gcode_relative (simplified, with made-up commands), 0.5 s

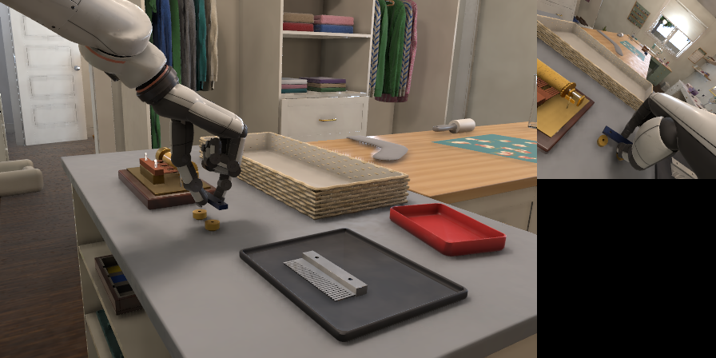R 556 -193 57, 3 -3 -100, 73 -68 5, 1, tips 22 50 176, 23 82 178, 10 63 90, -14 60 80, -31 59 72. Camera -135 -503 287, 92 28 -26, 29 -96 2

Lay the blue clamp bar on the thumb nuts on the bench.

G91 G1 X-0.4 Y7.1 Z-8.5 A0.0 B0.0 C1.0 S0.0
